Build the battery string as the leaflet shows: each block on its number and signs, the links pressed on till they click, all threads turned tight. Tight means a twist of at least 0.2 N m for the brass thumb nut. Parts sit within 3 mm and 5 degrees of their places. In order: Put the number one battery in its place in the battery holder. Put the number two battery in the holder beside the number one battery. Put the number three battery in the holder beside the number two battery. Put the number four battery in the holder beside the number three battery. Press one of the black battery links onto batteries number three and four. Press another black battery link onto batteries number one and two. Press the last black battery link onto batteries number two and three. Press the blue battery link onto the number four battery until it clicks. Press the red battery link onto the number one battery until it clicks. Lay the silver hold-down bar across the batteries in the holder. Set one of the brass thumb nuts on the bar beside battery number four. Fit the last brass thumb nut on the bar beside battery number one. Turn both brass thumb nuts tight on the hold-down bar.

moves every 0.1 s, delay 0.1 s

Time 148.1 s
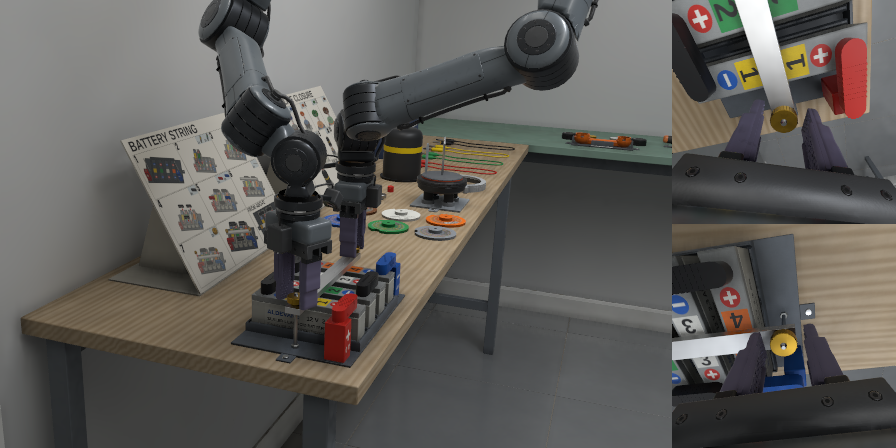C516 R509608576500600500528500596041e575515543 L488608516500600501572500430042e456513581

R500481501500482500528 L500480500500482500528
R500468501500470500500e516512521 L501468499500471500500
R499464500500461500500e517515535 L500464499500461500500e480481483
R499468500500456500500e518516550 L499468500500455500500e477475478
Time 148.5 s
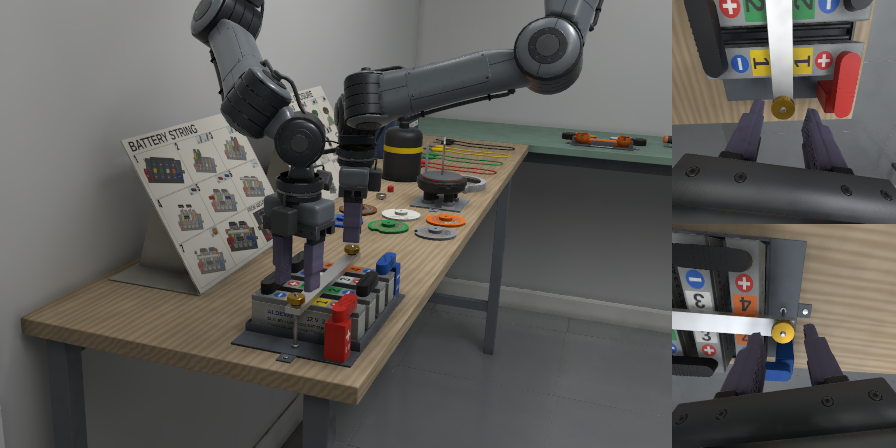C516 R508599577499600500500500600041e580518547 L488599516500600500588500453043e452510579

R500477499500453499500e518512551 L499477500501453500500e480475479
R502489500500451499500e516507535 L500488501501452500500
R501496499500452499500 L500495500501452500500
R500498499500452500500 L500499500501453500500
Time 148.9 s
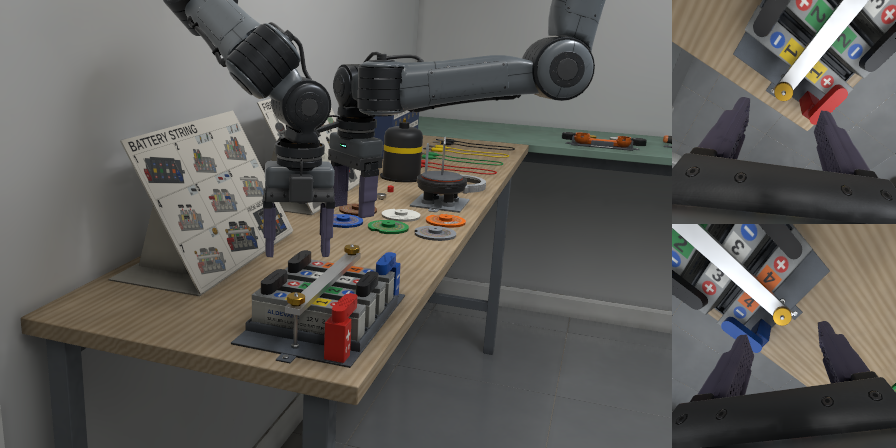C516 R509589576500600500435500576069e588524566 L488589516500600500597500522070e443500571

R500499500499454500500 L500500500500455500500
R501501501499458500500 L500500500500458500500
R500500501500467500500 L500500500500466500500
R500500500500479500500 L501500499500478500500
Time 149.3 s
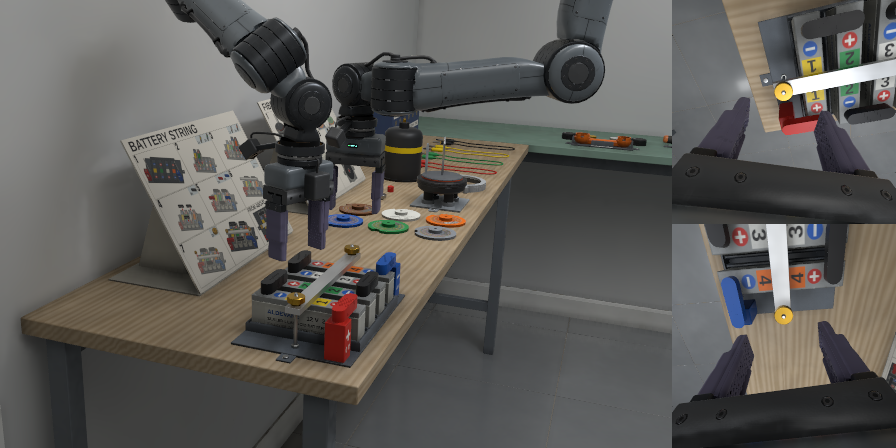C516 R509589576500600500401500515069e594525569 L488589516499600500560500580070e440495567

R500500500500488500500 L500500500500488500500
hold
hold
hold
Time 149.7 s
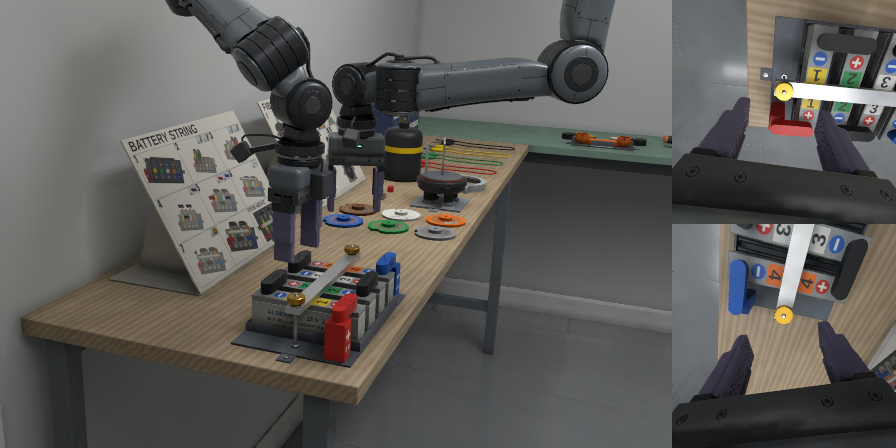C516 R509589576500600500400500493069e595525570 L488589516499600500541500591070e440493566

hold
hold
hold
hold
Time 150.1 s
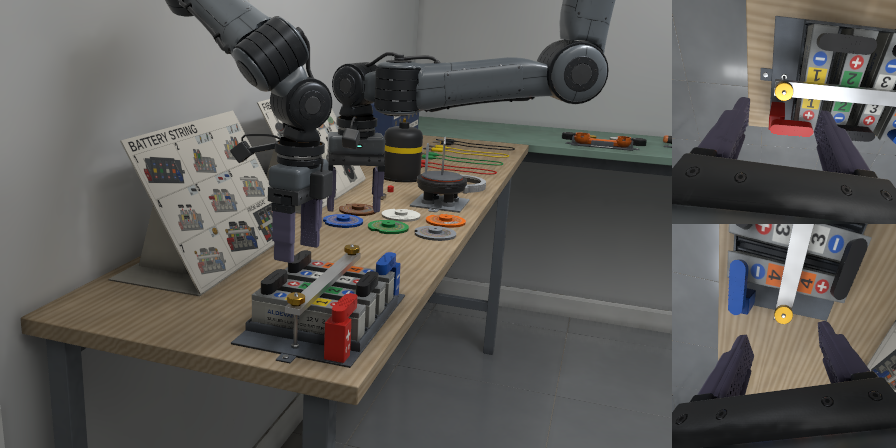C516 R509589576500600500400500493069e595525570 L488589516500600500541500591070e440493566

hold
hold
hold
hold
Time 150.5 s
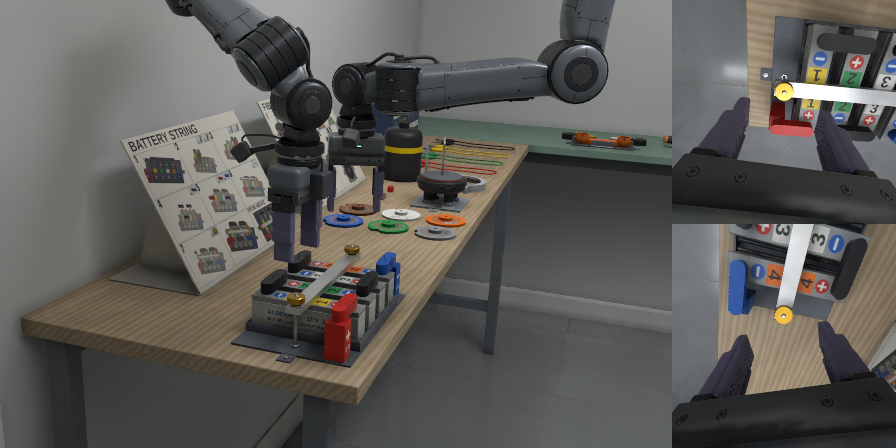C516 R509589576500600500400500493069e595525570 L488589516500600500541500591070e440493566

done
